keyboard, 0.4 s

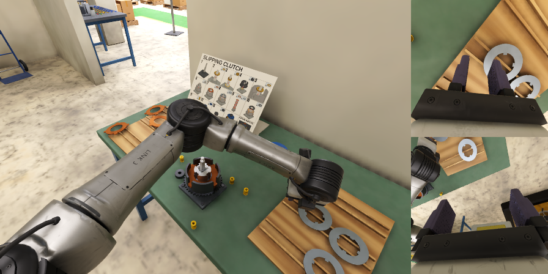R 320 176 109, 0 100 0, 51 0 -86, 94. L 279 522 338, 13 92 37, 95 -1 -30, 34. Base. Camera 613, 0 65 76, 100 0 0

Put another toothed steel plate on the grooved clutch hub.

L> d24 f21 s7 i2 q5
